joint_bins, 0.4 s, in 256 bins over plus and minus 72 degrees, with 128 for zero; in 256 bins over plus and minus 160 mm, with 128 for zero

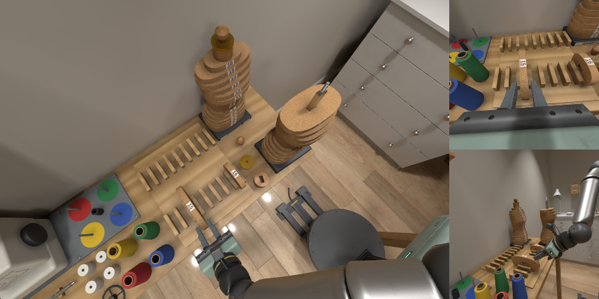R joints -46 62 19 81 81 -55 128, 537 514 97, 81 0 -59, 0 -100 0, 26. Torso joints 543. Base. Camera 505 450 756, 28 -19 -94, -61 -79 -2

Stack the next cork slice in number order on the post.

130 134 127 120 126 133 125 61 128 128 128 128
